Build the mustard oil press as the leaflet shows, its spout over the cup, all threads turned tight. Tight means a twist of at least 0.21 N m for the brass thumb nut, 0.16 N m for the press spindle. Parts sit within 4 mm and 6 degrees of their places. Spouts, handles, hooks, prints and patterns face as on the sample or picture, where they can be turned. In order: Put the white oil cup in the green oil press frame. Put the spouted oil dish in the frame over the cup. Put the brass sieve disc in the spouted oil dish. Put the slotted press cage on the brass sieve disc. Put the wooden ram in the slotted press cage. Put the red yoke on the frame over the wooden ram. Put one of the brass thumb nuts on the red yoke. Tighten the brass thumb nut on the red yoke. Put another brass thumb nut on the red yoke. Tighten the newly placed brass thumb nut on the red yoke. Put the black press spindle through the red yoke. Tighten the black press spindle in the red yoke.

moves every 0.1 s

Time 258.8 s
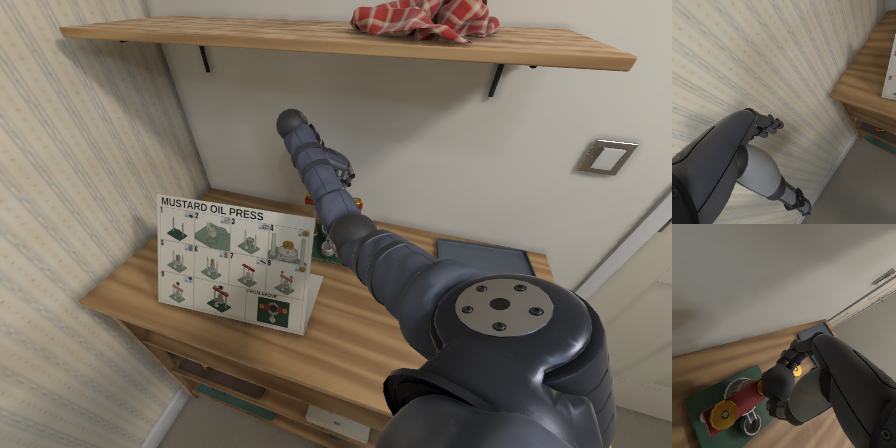C541 R499609420500600500595500532044t515516624i524575626m506575625r490543556l478542551e509589345 L365560269500600500574500432096t515512623i521394624m504394625r487393622l472396602e377553183 E453541

R499500502500499500500t501506499i500497499m500497499
R499500502500497500500t499499500i500501500m500501500
R499500501500493500500t500498500i500502500m500502500
R499500501499488500500t500497500i500503500m500503500
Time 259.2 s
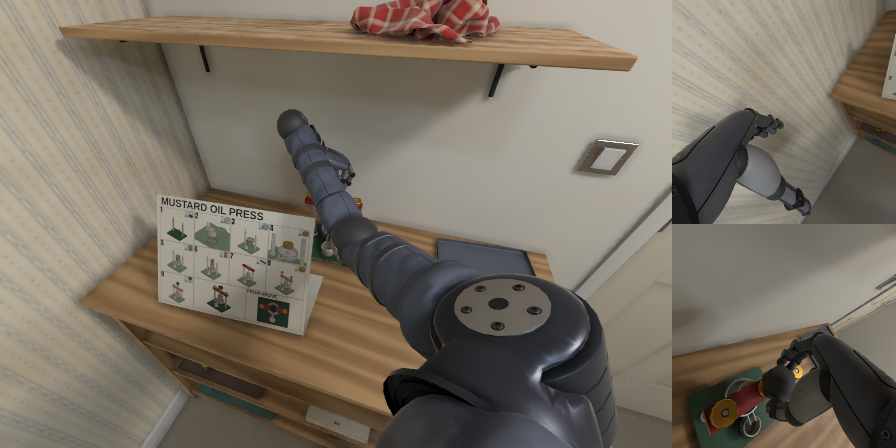C541 R499609421500600501592500538048t514514624i524577626m506576625r490543556l478542551e510591344 L365560269500600500574500432096t515512623i521394624m504394625r487393622l472396602e377553183 E453541

R500501501499474500500t500496500i500504500m500504500
R500500500499459500500t500496500i500506500m500506500r500500503l500500502
R500500499500451500500t501498500r500499504l501498505
R501499499500450501500t501500500r500496505l501496504
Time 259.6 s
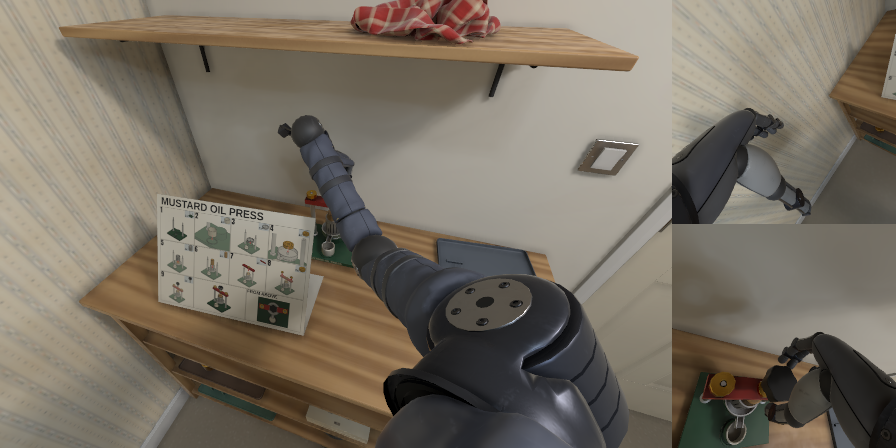C541 R498609421500600500555500583057t515510624i524583626m506582625r490542559l478541555e520600341 L365560269500600500574500432096t515512623i521394624m504394625r487393622l472396602e377553183 E453541

R500500500500450501500r500498505l501498504
R500500500500450501500r500500504l500500503
R500500500500450500500r500501503l500501503
R500500500500450500500r500500502l500500502
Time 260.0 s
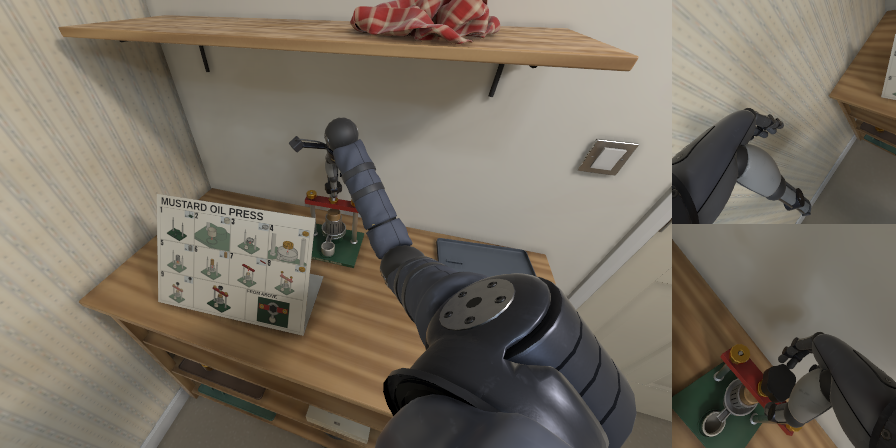C541 R498609420501600500495500600057t515511624i524583626m506583625r490541564l478540558e534606339 L365560269500600500574500432096t515512623i521394624m504394625r487393622l472396602e377553183 E453541

R500499500500449501500r500500502
R501500500499449501500
R501500500499450501500r500500501
R500500501499450501500
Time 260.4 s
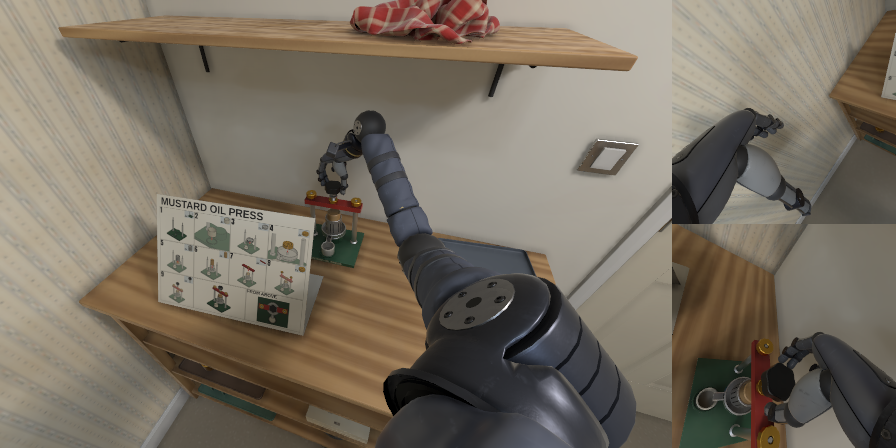C541 R498609420501600500429500570057t515511624i524583626m506583625r490541566l478539559e543601342 L365560269500600500574500432096t515512623i521394624m504394625r487393622l472396602e377553183 E453541

R500500500500450501500
R500499500500451501500
R500499500500455501500
R500499500500460501500
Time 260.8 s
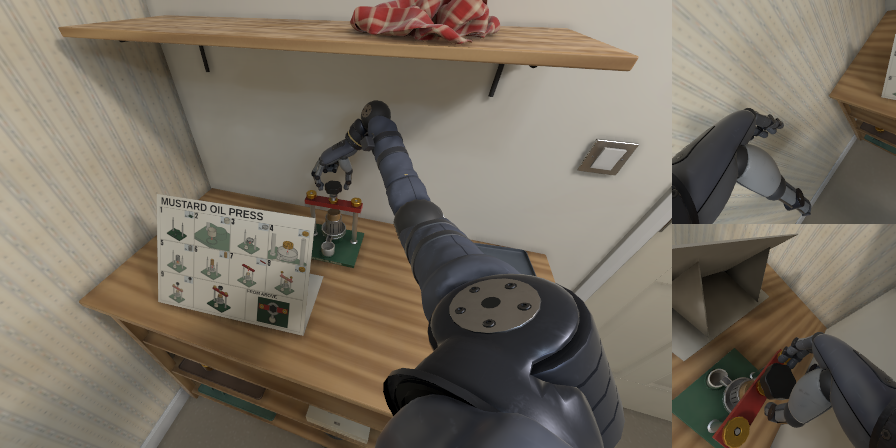C541 R498609421500600500400500500057t515511624i524583626m506583625r490541566l478539559e540586351 L365560269500600500574500432096t515512623i521394624m504394625r487393622l472396602e377553183 E453541

R500500500500467500500
R500499499500480500500
hold
hold
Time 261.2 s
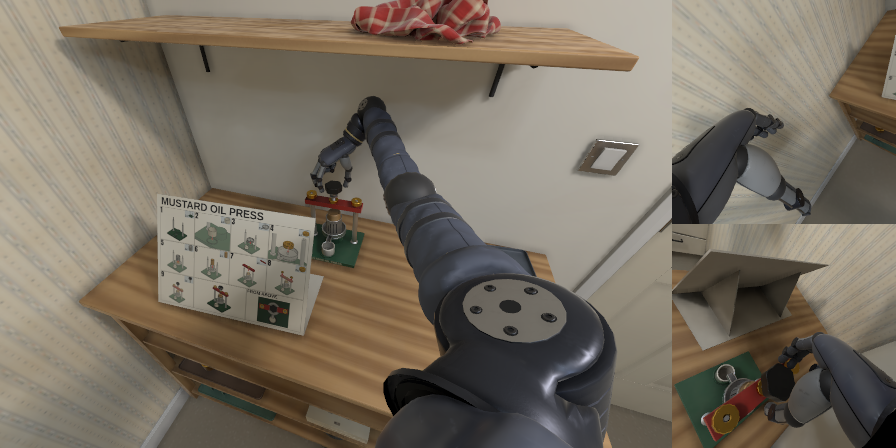C541 R499609420500600500403500475057t515511624i524583626m506583625r490541566l478539559e535574355 L365560269500600500574500432096t515512623i521394624m504394625r487393622l472396602e377553183 E453541

hold
hold
Rt500501500i500499500m500499500
R499500500t500505500i500495500m500495500
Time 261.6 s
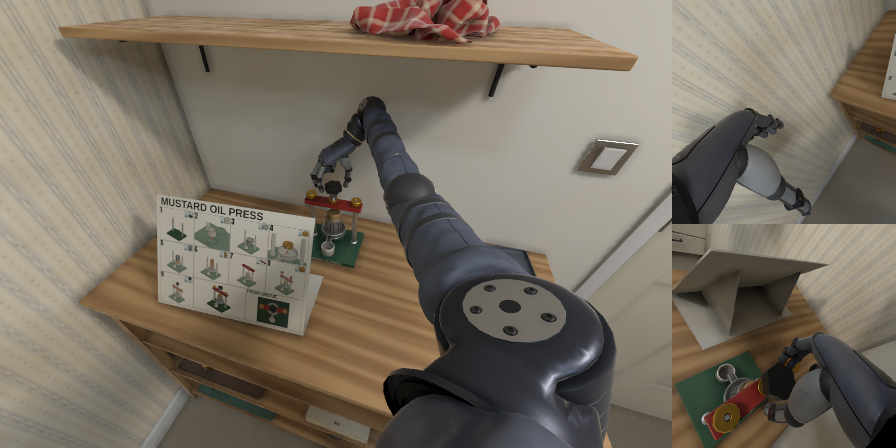C541 R498609420500600500403500476056t515511624i524582626m506582625r490541566l478539559e534574355 L365560269500600500574500432096t515512623i521394624m504394625r487393622l472396602e377553183 E453541

hold
R500500500500501500500t500505500i500495500m500495500
R500500500t500504500i500495500m500495500
R500500500500503500500t500501500i500499500m501500500
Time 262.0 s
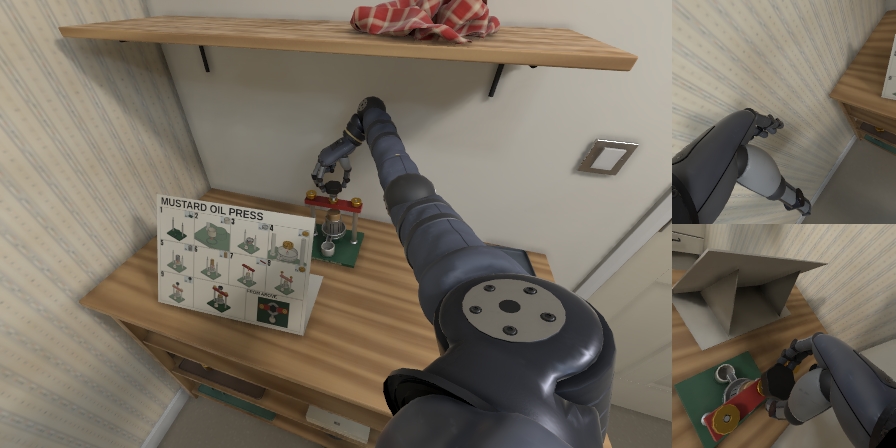C541 R498609421500600500403500477046t515515624i524577626m506577626r490541566l478539559e534574355 L365560269500600500574500432096t515512623i521394624m504394625r487393622l472396602e377553183 E453541

R500500500500506500500t501513498i499494499m500494498r500500499l501500499
R500500500500513500500t502528493i498487497m500488496r500500497l501500497
R500500500500521500500t504536489i498482496m499483495
R500500500500534500500r500500497l501500497
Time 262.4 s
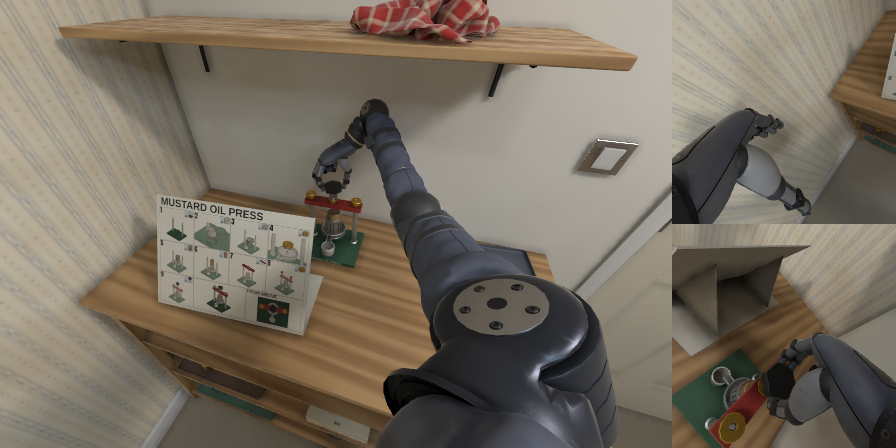C541 R498609421500600500400500501042t515518624i524575625m506575625r490540563l479539557e538582352 L365560269500600500574500432096t515512623i521394624m504394625r487393622l472396602e377553183 E453541

R500500500500545500500i498482496m500483495r500500497e518543479
R500500500500552500500t503531492i498483497m500485496r500500497l500500498
R499500500500555500500t502526494i498486498m500487497r500500497l500500498
R499500500500557500500t502521496i498489498m500490498r500500497l500501498
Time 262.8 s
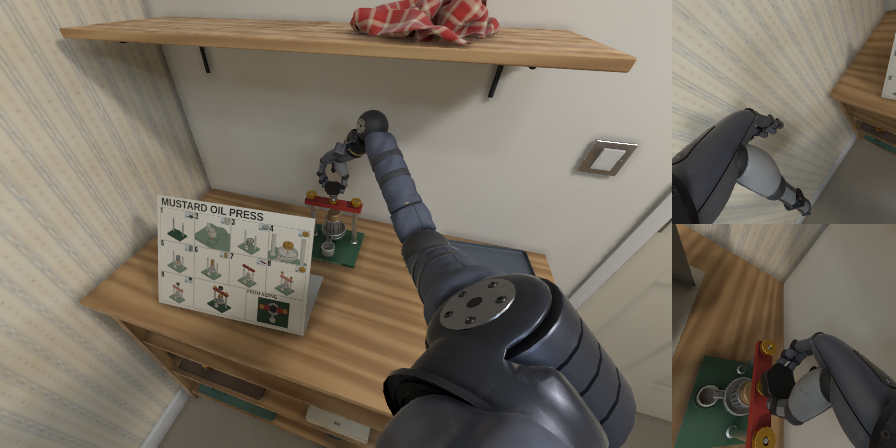C541 R498610421500600500428500570043t515517624i524575626m506575625r490540560l479539554e545599344 L365560269500600500574500432096t515512623i521394624m504394625r487393622l472396602e377553183 E453541

R499501500500557500500t501515497i499492498m500493498l500501498e487521487
R499501500500557499500t502511498i499494499m500495499r500501498l500501498
R499501500499557499500t502509499i499495499m500496499
R499501500499557500500t502513498i499494499m500494499l500501499
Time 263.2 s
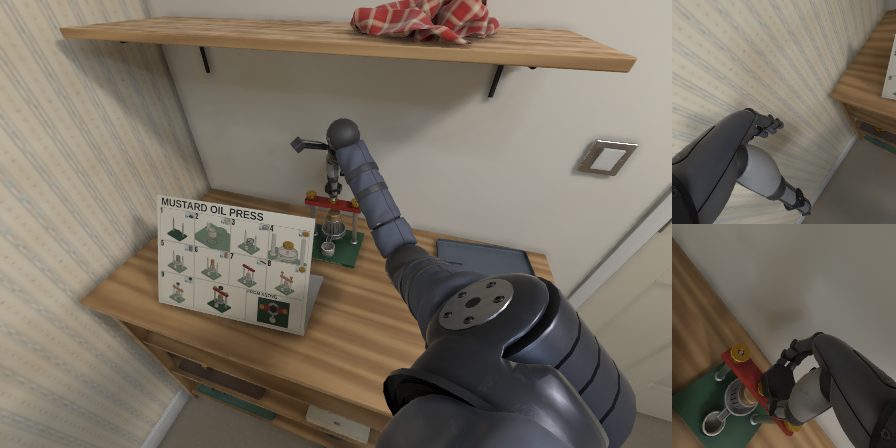C541 R499610421499600500503500600044t515516624i524575625m506575625r491541557l479541552e537605340 L365560269500600500574500432096t515512623i521394624m504394625r487393622l472396602e377553183 E453541

R499501500500557500500t502521497i499490499m500491498r499501499
R499500500500557499500t503528494i499487498m500488497
R498500501499557499500r499501499
R499501501499557499500t504525495i498489498m500490497r500501499
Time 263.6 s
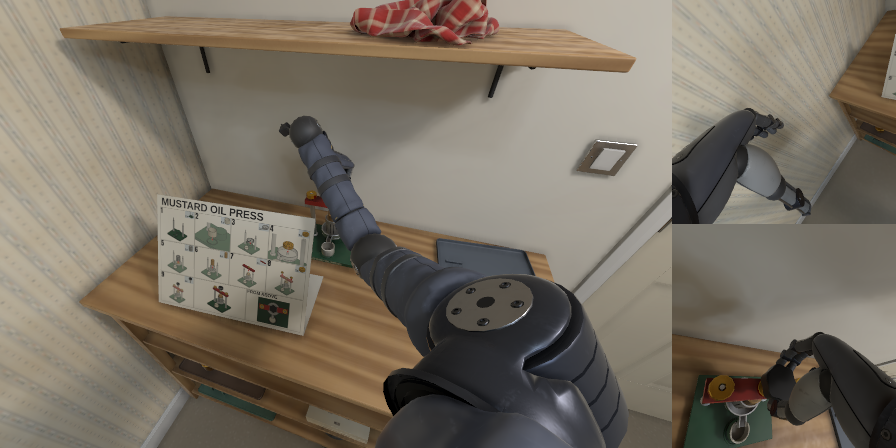C540 R499610421499600501576500565043t513517624i525574625m506574625r490542557l478541551e519600342 L365560269500600500574500432096t515512623i521394624m504394625r487393622l472396602e377553183 E453541

R499500501499555499500t505521496i498491498m500491498
R499500500499538499500t505519497i498493499m500493498r500501499e467466507
R499500500499516499500t505517498
Rt505515498i499494499m500494499
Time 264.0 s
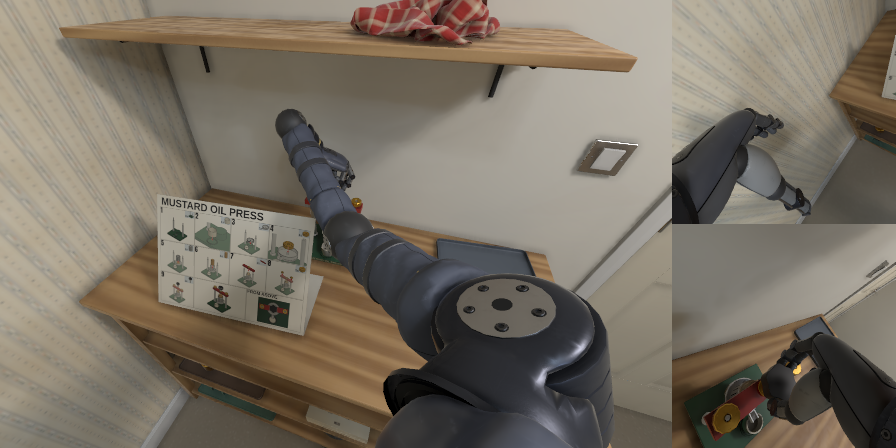C541 R499610420500600501597500526043t514517624i524575626m506575625r490543556l478541551e507588344 L365560269500600500574500432096t515512623i521394624m504394625r487393622l472396602e377553183 E453541

hold
R499500501t504513498i499494499m500495499
R499500501499499500500t501505499i500497499m500498499
R499500501499498500500t499500500i500501500m500501500
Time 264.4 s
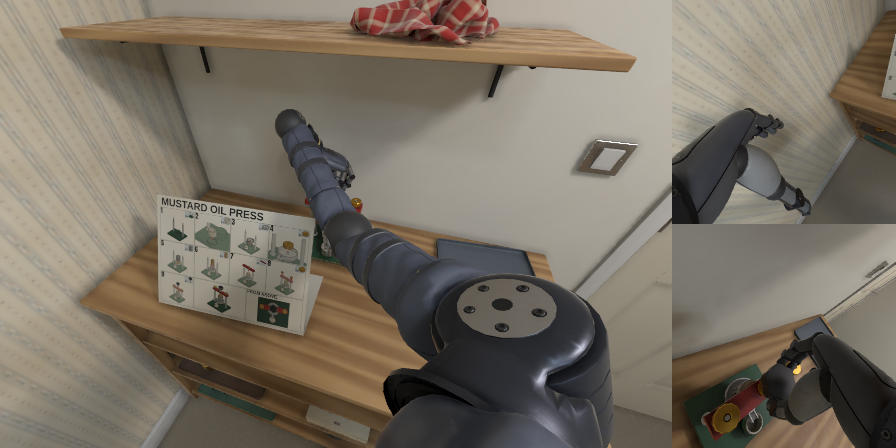C541 R499610420500600501597499526045t514516624i524576625m506576625r490543556l478541551e506588344 L365560269500600500574500432096t515512623i521394624m504394625r487393622l472396602e377553183 E453541

R499500501499494501500t499498500i500502500m500502500
R499500501499489501500t500497500i500503500m500503500
R500500500499475500500t500496500i500504500m500503500
R500500500500460500500t501495500i500506500m500505500r500499504l500500502
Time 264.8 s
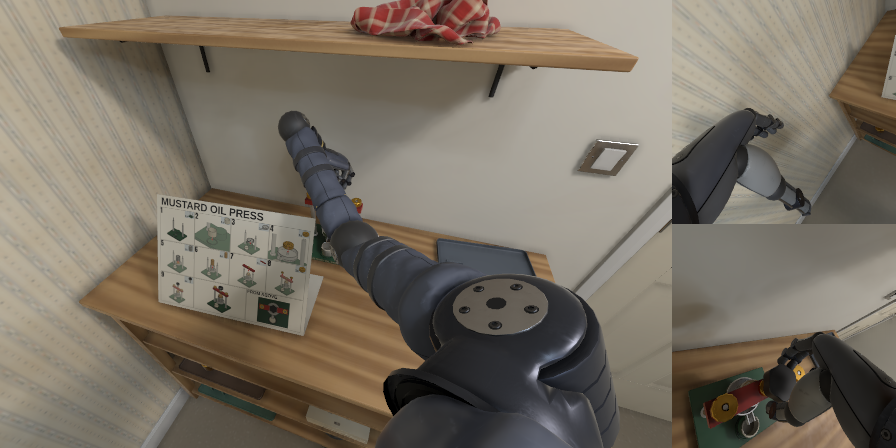C541 R498610420500600500586500551053t514512624i524580625m506579625r490543556l478541551e510593343 L365560269500600500574500432096t515512623i521394624m504394625r487393622l472396602e377553183 E453541

R501500500500451500500t501497500i500504500l500499503
R501500499500448500500t501499500r500498507l501498506
R501500500500448500500
R500500500500449501500r500501503l500500503
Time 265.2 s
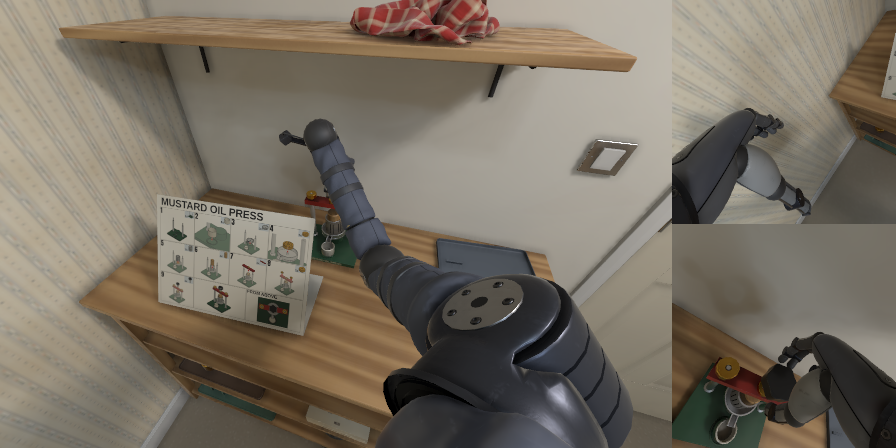C541 R498610421501600500528500596058t515510624i524583625m506583625r490541563l479539557e524605339 L365560269500600500574500432096t515512623i521394624m504394625r487393622l472396602e377553183 E453541

R500500500500449501500r500500502l500500502
R500500500500448501500r500500502
R500499500499448501500r500499502
R501499500499449501500l500500501
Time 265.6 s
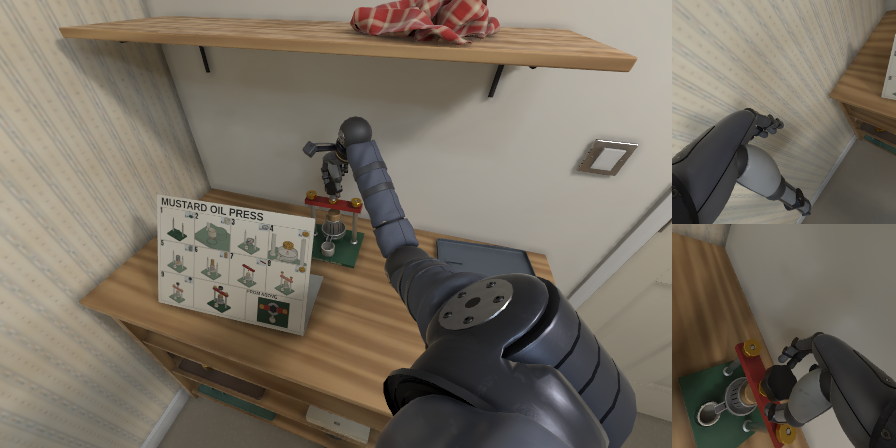C541 R498610420501600500463500593058t515510624i524583625m506583625r490541565l478539559e537606339 L365560269500600500574500432096t515512623i521394624m504394625r487393622l472396602e377553183 E453541

R501500500500449501500
R500500501500449501500
R499500501499449501500
R500500500499449501500
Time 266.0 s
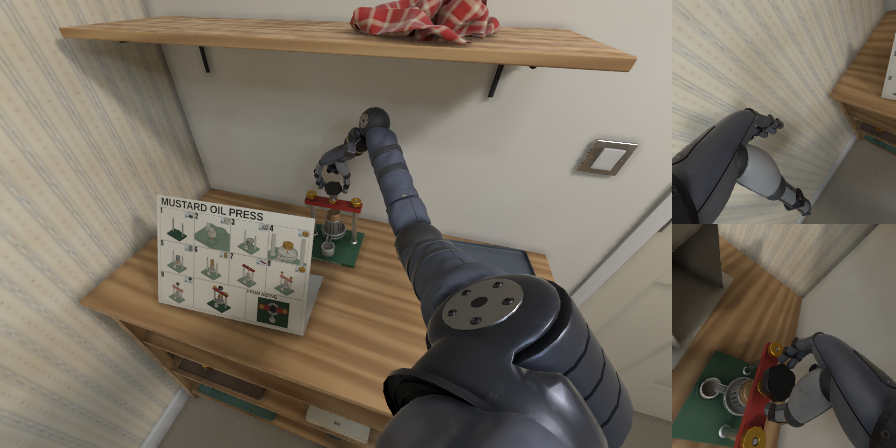C541 R498610420501600500406501534058t515510624i524583625m506583625r490541566l478539559e541596345 L365560269500600500574500432096t515512623i521394624m504394625r487393622l472396602e377553183 E453541

R500499500500453501500
R500499500500460501500
R500499500500465500500
R500499499500477500500
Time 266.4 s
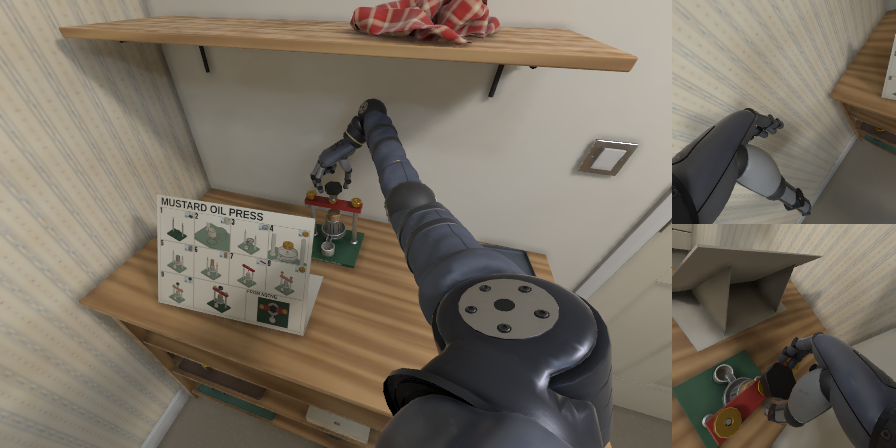C541 R498610421500600500402500479058t515510624i524583625m506583625r490541566l478539559e535578354 L365560269500600500574500432096t515512623i521394624m504394625r487393622l472396602e377553183 E453541

hold
hold
hold
hold
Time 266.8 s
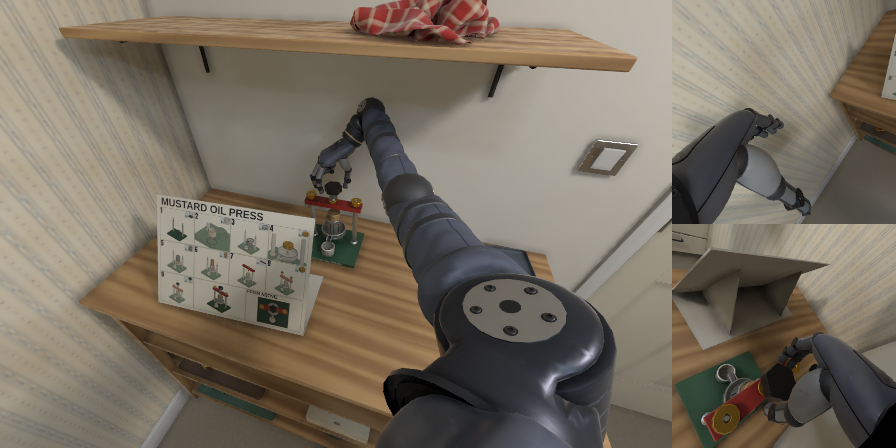C541 R498610420500600500403500475058t515510624i524583625m506583625r490541566l478539559e533574355 L365560269500600500574500432096t515512623i521394624m504394625r487393622l472396602e377553183 E453541

hold
Rt500505500i500495500m500495500
R500500500500501500500
Rt500505500i500495500m500495500
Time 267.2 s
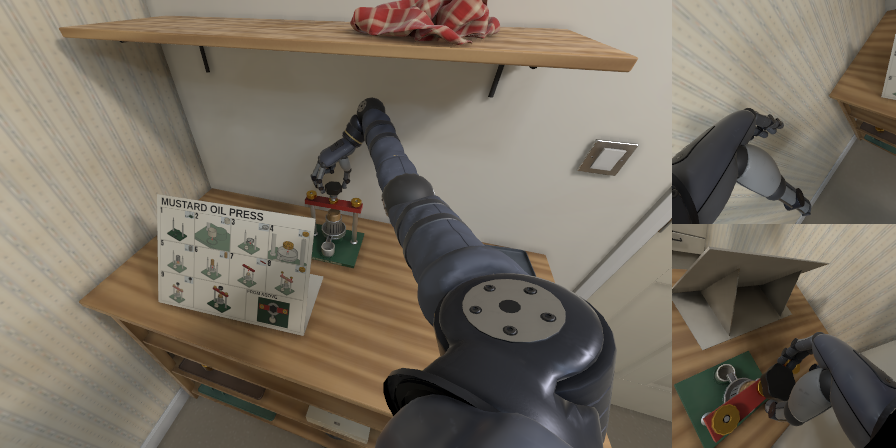C541 R498610421500600500403500476051t515514624i524579626m506579626r490541566l478539559e534574355 L365560269500600500574500432096t515512623i521394624m504394625r487393622l472396602e377553183 E453541

R501500500500501500500t500504500i500495500m500495500
R501500500500503500500t500504500
R500500499500506500500t501506499m500497499
R500500500500512500500t502520496i499490498m500491497r500500498l501500498
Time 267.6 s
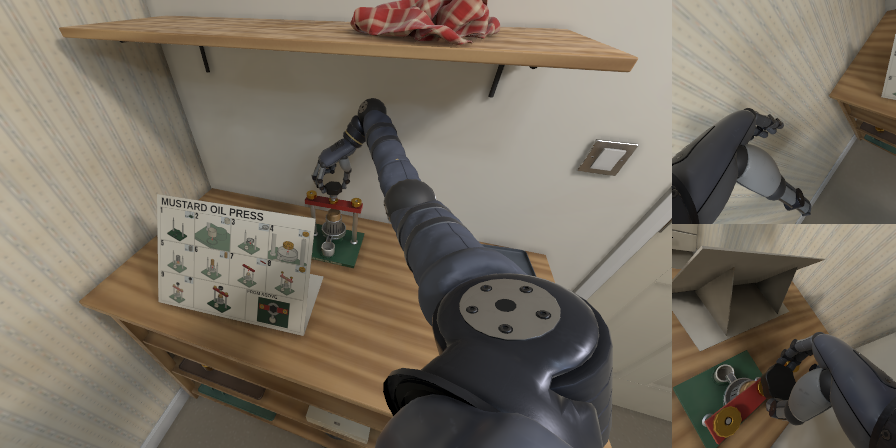C541 R498610420500600500402500483045t514516624i524576626m506576625r490541566l478539559e535577354 L365560269500600500574500432096t515512623i521394624m504394625r487393622l472396602e377553183 E453541

R500500500500521500500t504533491i498484497m500485495r500500497
R500500500500534500500t504535490i498483496m500485495l501501497
R500500500500545500500t503533491i498482496m500484495r500500497e516545479
R500500500500552500500t503529493i498484497m500486496r500500497l500500498
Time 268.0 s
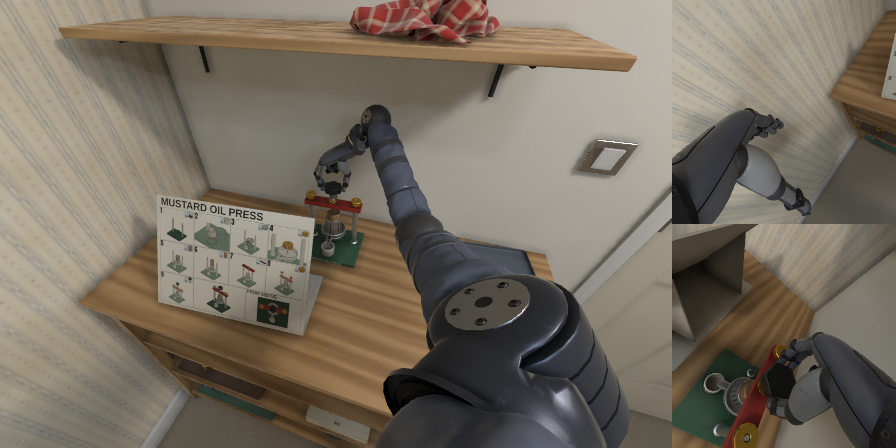C541 R498610421500600500406500535042t515518624i525575625m506575625r490541562l479540556e541592348 L365560269500600500574500432096t515512623i521394624m504394625r487393622l472396602e377553183 E453541

R500500500500556500500t502525494i498486497m500488497r500500497l500500498
R499501500500557500500t502520496i498489498m500490498r500500497l500500498e496529481
R499501500500557500500t502515498i498492499m500493499l500501498
R499501500500556500500t502512498i498494499m500495499r500501497l500501498
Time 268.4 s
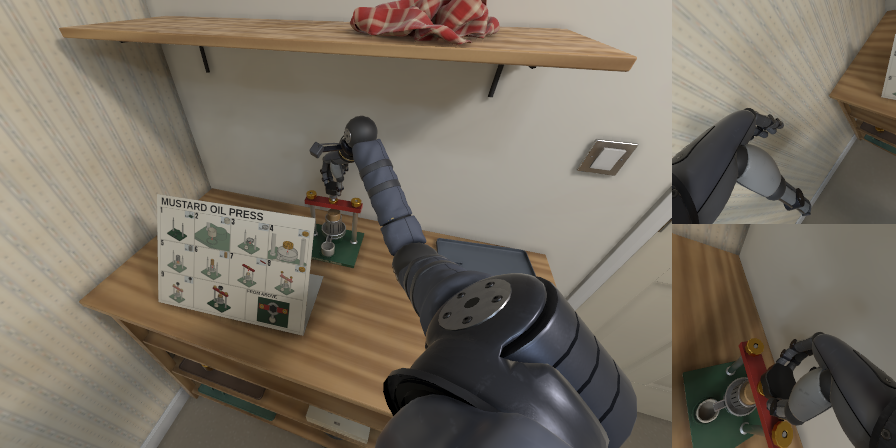C541 R498610421500600500463500593043t515517624i525575626m506575625r490541559l478541553e540605340 L365560269500600500574500432096t515512623i521394624m504394625r487393622l472396602e377553183 E453541

R499501500499556499500t502510499i498494499m500495499l500501498
R499501500499557499500l500501498
R499501500500557499500t502515498i499492499m500493498r500501499
R499501500500557499500t502520497i499490499m500492498
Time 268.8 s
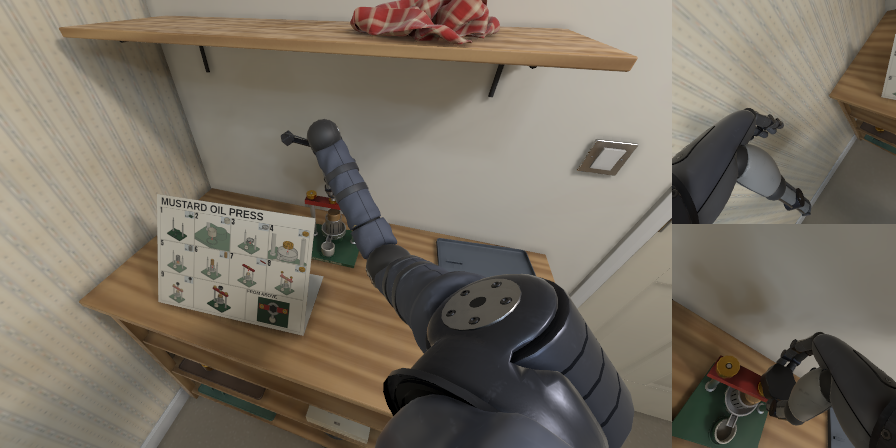C541 R499610420499600501543500590044t515516624i524575625m506574625r490542557l478542551e527605339 L365560269500600500574500432096t515512623i521394624m504394625r487393622l472396602e377553183 E453541

R498501500499557499500t503521496i499490498m500491498r499501499
R498501501499557499500t503520496i498491498m500492498r499501499
R499500501499555499500t503518497i498492498m500493498
R498500500499538499500t504517497
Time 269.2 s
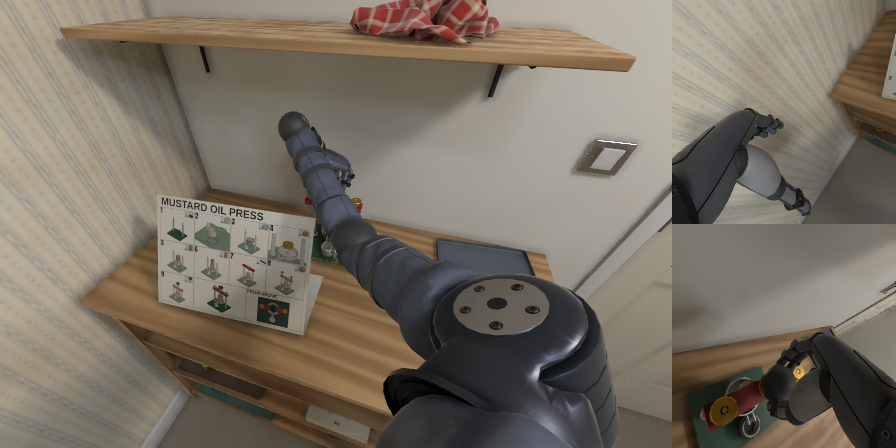C540 R499610421500600501592500540043t513516624i524574625m506574625r490543556l478542551e509592343 L365560269500600500574500432096t515512623i521394624m504394625r487393622l472396602e377553184 E453541

R498500500500516499500
R499500500500503500500t505519497i499490499m500491498
Rt505521496i499489498m500490497
Rt504518497i499491499m500491498
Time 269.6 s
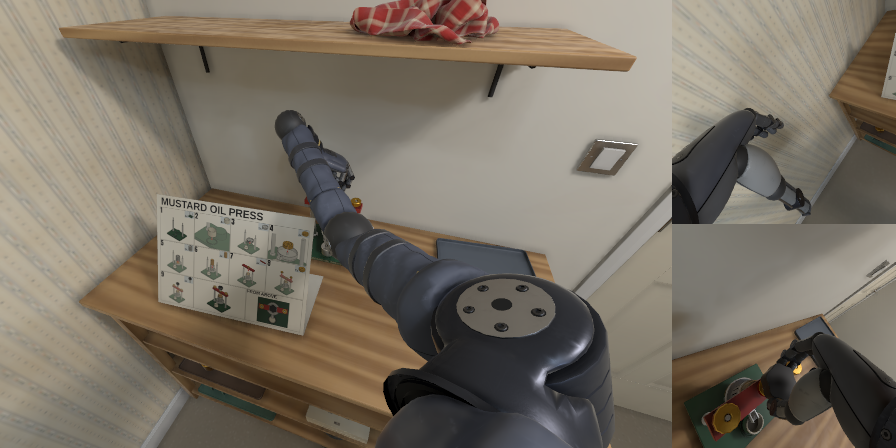C540 R498610420500600501597499526043t514517624i524575626m506575625r490543556l478542551e506588344 L365560269500600500574500432096t515512623i521394624m504394625r487393622l472396602e377553183 E453541

R499500501t501508499i499496499m500497499
R499500501499498500500t499499500i500501500m500501500
R499500501499494500500t500498500i500502500m500502500
R500500501499489501500t500497500i500503500m500503500
R500500501499475501500t500496500i500504500m500504500
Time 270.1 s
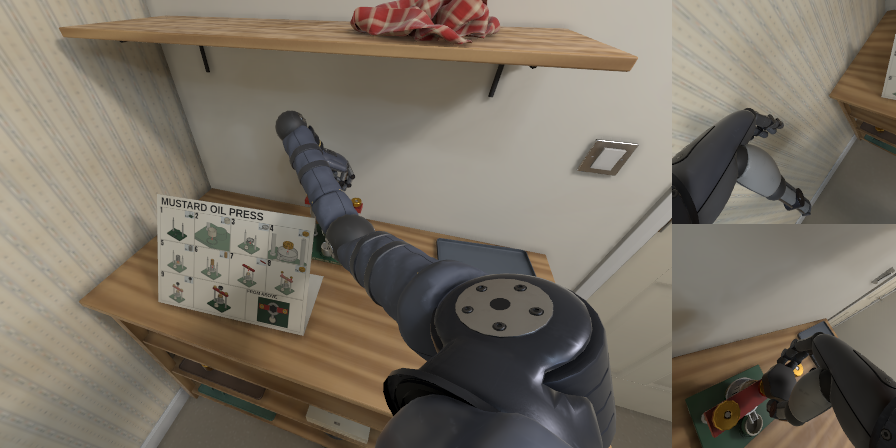C541 R498610421500600501594500534048t514515624i524578626m506578625r490543556l478542551e508590343 L365560269500600500574500432096t515512623i521394624m504394625r487393622l472396602e377553183 E453541

R500500500499460500500t500495500i500505500m500506500r500500503l501498502
R500500499500451500500t501497500m501504500r500499504l500499503
R501500499500449500500r500498507l501498506
R501500500500449500500l500499504
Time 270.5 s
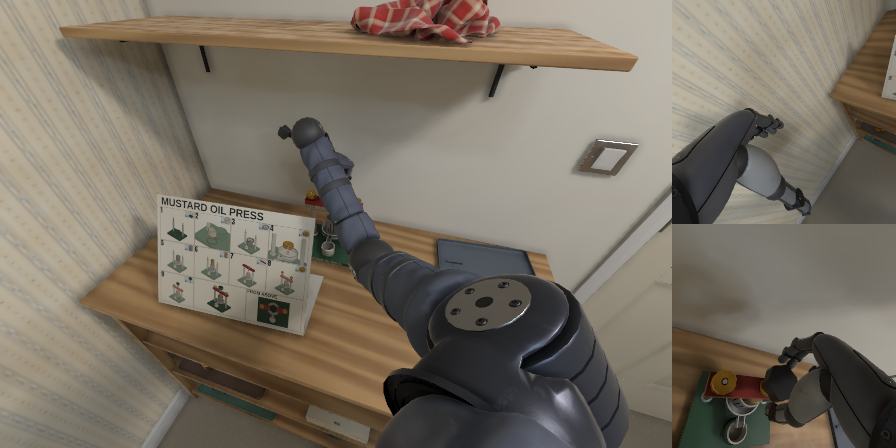C541 R498610420500600500554500584057t514511624i524582626m506583625r490541560l478540555e520603340 L365560269500600500574500432096t515512623i521394624m504394625r487393622l472396602e377553183 E453541

R500500500500449501500r500501503e538512496
R500500500500449501500r500500502l500500502
R501499500500449501500r500500502
R501499500499449501500
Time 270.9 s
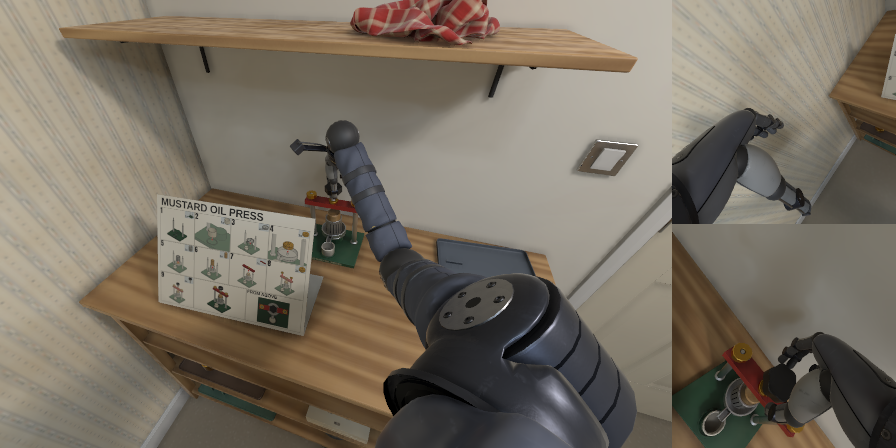C541 R498611420501600500492500600057t515510624i524582626m507583625r490541564l478540558e535607338 L365560269500600500574500432096t515512623i521394624m504394625r487393622l472396602e377553183 E453541

R500500500499449501500l501500501
R500500501500449501500r500499501
R500499501500449501500
R500499500499449501500l500500501
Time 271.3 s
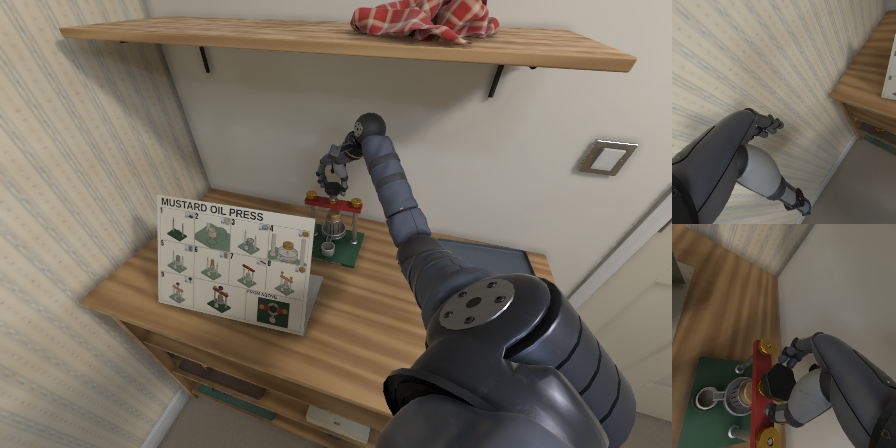C541 R498611420501600501420500560057t515510624i524582626m507583625r490540566l479539559e543600343 L365560269500600500574500432096t515512623i521394624m504394625r487393622l472396602e377553183 E453541

R500500500499449501500
R500499500500453501500
R500499500500459501500
R500499500500465500500
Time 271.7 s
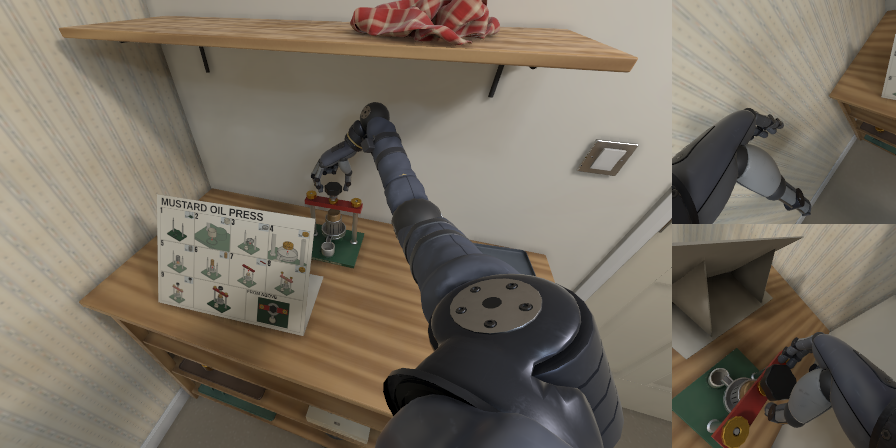C541 R498611420500600500400500503057t515510624i524582626m507583625r490540566l478539560e538583352 L365560269500600500574500432096t515512623i521394624m504394625r487393622l472396602e377553183 E453541

R500499500500479500500
hold
R501501499500499500500
hold
